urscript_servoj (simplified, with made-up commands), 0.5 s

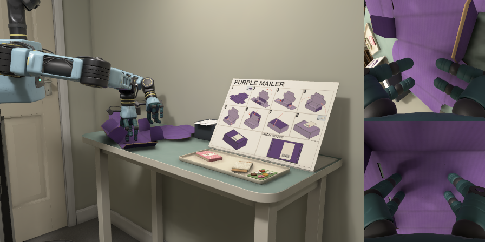R joints 81 18 -97 87 82 -79 -27, 463 -20 817, 0 0 -100, -13 99 0, 76, tips 18 -46 131, 19 47 131, -19 45 131, -19 -45 131. L joints 82 30 -101 58 134 -54 -74, 607 86 851, 9 -66 -74, -8 74 -67, 30, tips 19 23 109, 19 -23 109, -19 -23 109, -19 23 109. Torso joints 652. Base. Camera 345 -1423 1126, 24 95 -17, 97 -25 0
right: servoj([1.4184, 0.3092, -1.6987, 1.5198, 1.4293, -1.3874, -0.4646])
right: rq_move(82)
right: set_thumb([0.018, -0.046, 0.131])
right: set_index([0.019, 0.047, 0.131])
right: set_middle([-0.019, 0.045, 0.131])
right: set_ring([-0.019, -0.045, 0.131])
left: servoj([1.4355, 0.5224, -1.7692, 1.0201, 2.3430, -0.9390, -1.2922])
left: rq_move(187)
left: set_thumb([0.019, 0.023, 0.109])
left: set_index([0.019, -0.023, 0.109])
left: set_middle([-0.019, -0.023, 0.109])
left: set_ring([-0.019, 0.023, 0.109])
set_torso([0.652])
set_base([0.000, 0.000, 0.0000])

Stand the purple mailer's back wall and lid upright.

right: servoj([1.4015, 0.3053, -1.7085, 1.5055, 1.4208, -1.3691, -0.4720])
right: set_thumb([0.018, -0.043, 0.132])
right: set_index([0.019, 0.048, 0.131])
right: set_ring([-0.019, -0.045, 0.132])
left: servoj([1.5980, 0.7936, -1.9003, 1.6116, 2.0782, -0.6163, -1.0330])
left: rq_move(186)
